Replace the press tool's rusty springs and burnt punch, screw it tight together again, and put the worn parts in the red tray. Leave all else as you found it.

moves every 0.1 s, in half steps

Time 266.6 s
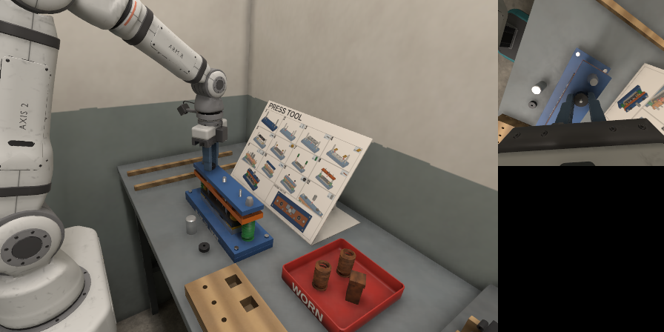C526 R477590427500600499547500588025e422487368

hold
R497498500502504501500
hold
R497498500502500501510
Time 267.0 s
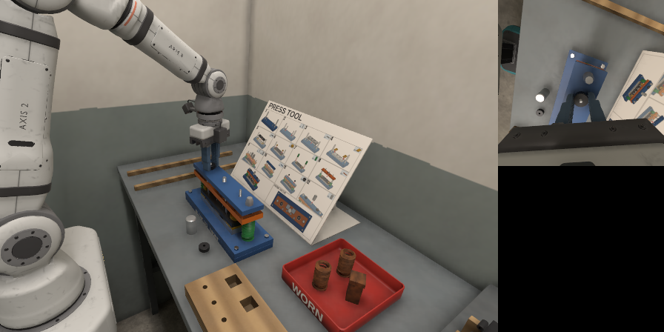C526 R477590427500600500557500582025e422487368

R497498500502500501508
hold
R500500500
hold
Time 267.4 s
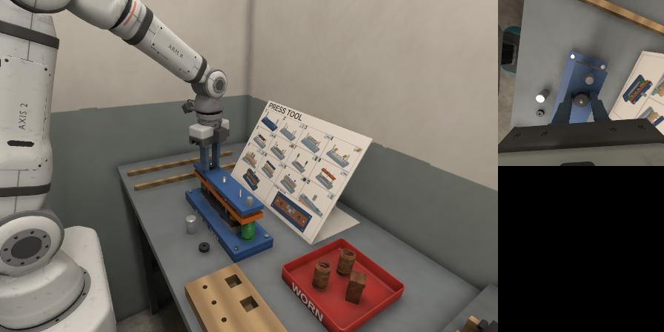C526 R477590428500600500557500582033e422487368

hold
hold
R500482500500486500500
R501464498500472500510
R500444487500466500500
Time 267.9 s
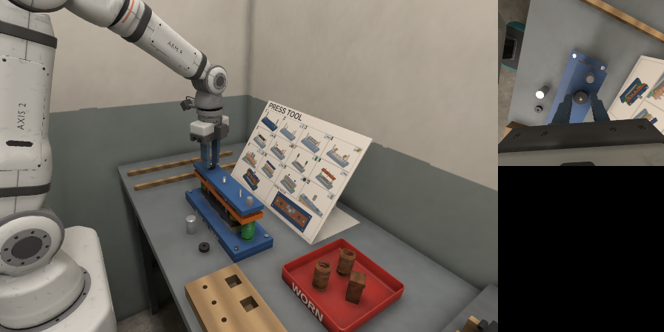C526 R477587427499600500548500588033e421486366

R501436476500464500500
R501448448498464499500
R501472424498466499500
R502498407500466500500
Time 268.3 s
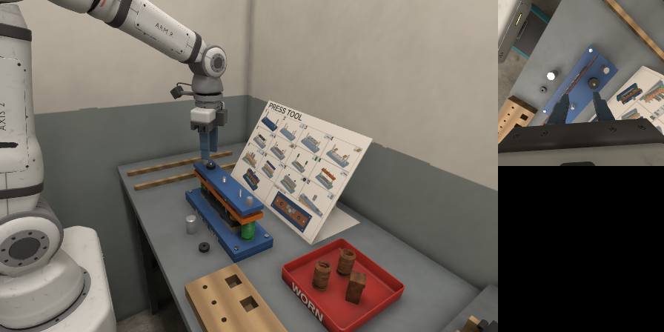C526 R477577417500600500524500597043e415484358

R501518401500466500500
R503534402500466500500
R502542407498466499500
R501556414498466499500
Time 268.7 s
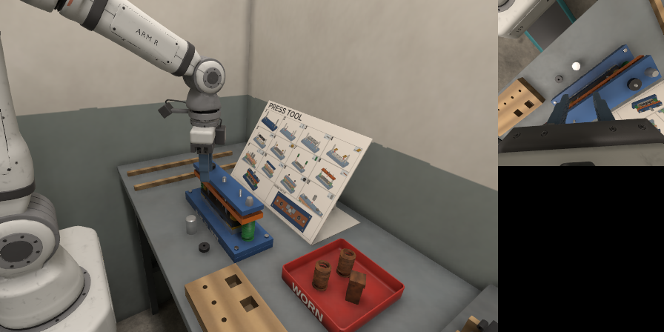C526 R477583397500600501499499600043e409483350

R501568424498464499500
R501580438498464499500
R500588453498466499500
R501592468498466499500
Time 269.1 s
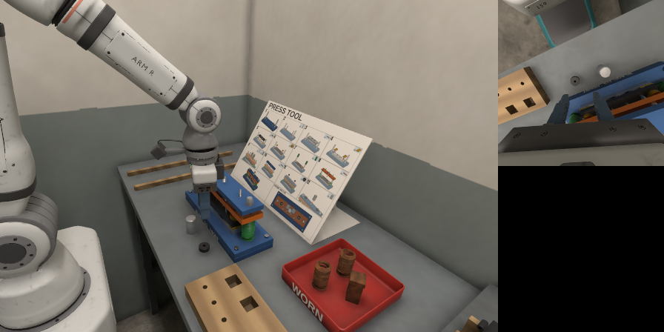C526 R477599383500600500474500596043e412483351

R500586480498466499500
R500568490500466500500
R499548494500468500500
R501524498498480499500
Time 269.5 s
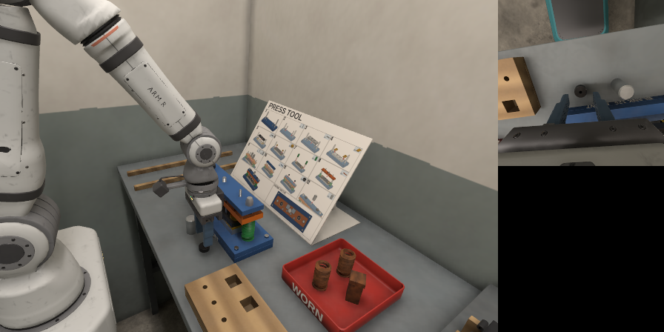C526 R477614380500600500450500587043e423485356

hold
hold
hold
R498508499
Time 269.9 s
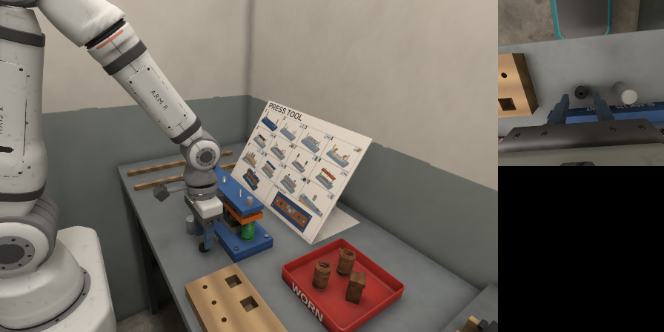C526 R477615380500600500448500585043e424485356

R498518499
R498520499
R500518500
R500518500
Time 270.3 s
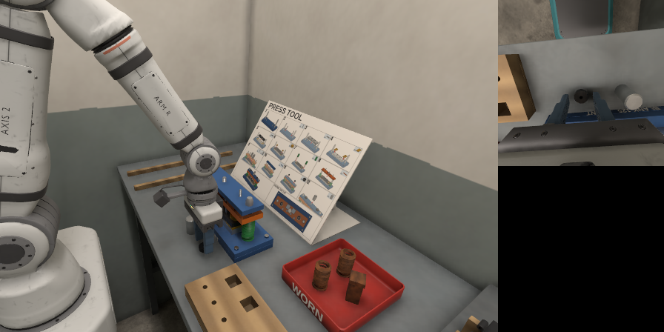C526 R477619380500600500448500585043e427486358

R500520500
R500512500
hold
hold
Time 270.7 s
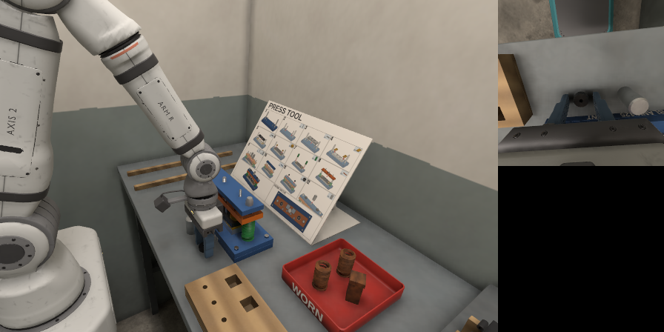C526 R477622380500600500448500585043e429487359

R500500500500500500460
R500500500500500500460
R500500500500500500460
R500500500500500500463
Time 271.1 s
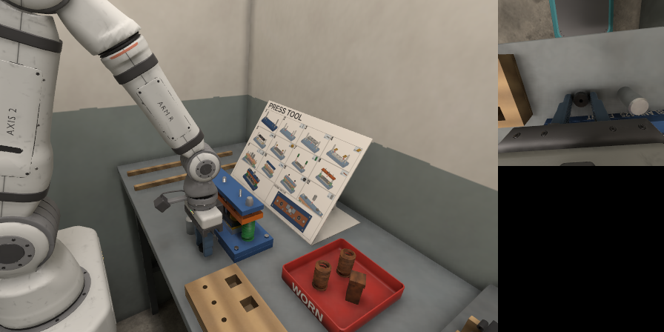C526 R477622380500600500448500585028e429487359

hold
hold
hold
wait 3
R500484500500486500500
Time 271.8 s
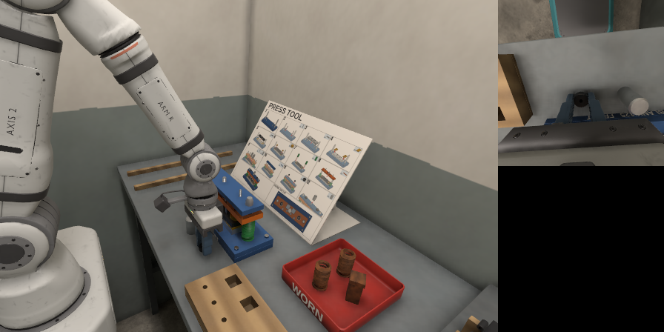C526 R477622380500600500448500585025e429487359

R500466500500472500500
R500448500500466500500
R502436501500464500500
R502424501500464500500
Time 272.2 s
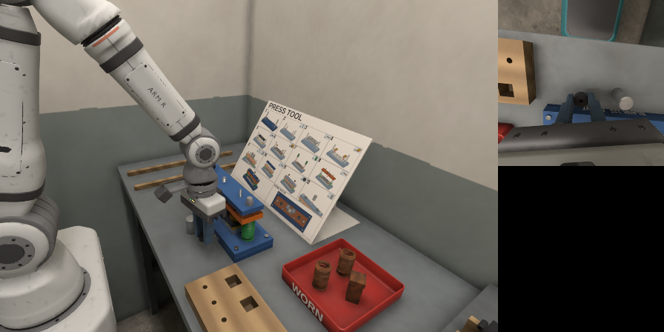C526 R477612380500600500430500571025e421484355

R503418502500466500500
R505418504500466500500
R508418506500466500500
R511418508500466500500
